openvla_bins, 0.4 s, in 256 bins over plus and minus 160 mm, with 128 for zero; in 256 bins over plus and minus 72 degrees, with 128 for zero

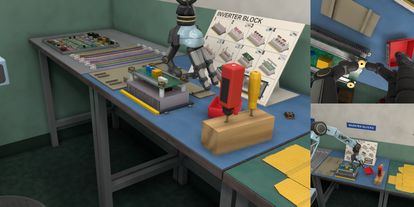R 97 -91 1129, 0 92 40, 82 23 -52, 16, tips 0 -21 159, 30 100 175, 0 18 161, -30 102 174. Base. Camera 457, 0 -92 -40

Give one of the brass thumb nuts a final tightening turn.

128 128 127 128 128 128 33 128 122 130 128 129 128 128 136 132 128 126 130 128 128 128
